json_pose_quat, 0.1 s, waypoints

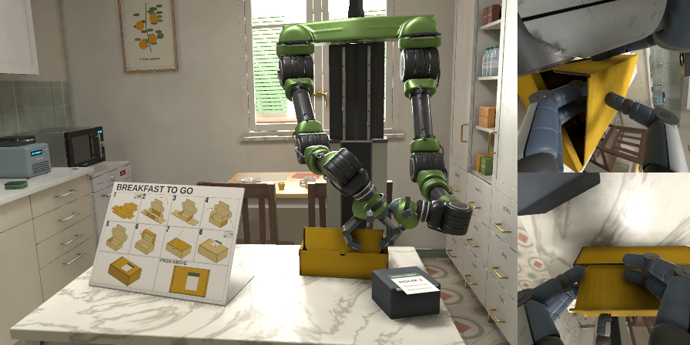R 647 51 952, -5 0 -100, 8 -100 0, 49, tips 0 -33 129, 12 32 130, -12 33 131. L 589 44 976, 17 -87 -46, -32 -49 81, 4, tips 0 10 127, 12 -11 130, -12 -12 131. Base. Camera 1839 40 1381, -96 -23 -18, -23 97 -4
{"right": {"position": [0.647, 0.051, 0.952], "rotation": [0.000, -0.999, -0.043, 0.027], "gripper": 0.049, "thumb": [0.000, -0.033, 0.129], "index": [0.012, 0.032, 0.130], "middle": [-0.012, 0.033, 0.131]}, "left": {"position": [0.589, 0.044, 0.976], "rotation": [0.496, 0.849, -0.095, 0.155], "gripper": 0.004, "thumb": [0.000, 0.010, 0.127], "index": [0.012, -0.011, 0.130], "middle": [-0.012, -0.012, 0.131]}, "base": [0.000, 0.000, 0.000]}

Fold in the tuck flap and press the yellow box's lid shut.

{"right": {"position": [0.652, 0.031, 0.982], "rotation": [0.001, -0.994, -0.025, -0.107], "gripper": 0.048, "thumb": [0.000, -0.033, 0.130], "middle": [-0.012, 0.032, 0.130]}, "left": {"position": [0.590, 0.045, 0.974], "rotation": [0.494, 0.851, -0.094, 0.155], "gripper": 0.000, "thumb": [0.000, 0.004, 0.125], "index": [0.012, -0.002, 0.123], "middle": [-0.012, -0.005, 0.128]}}
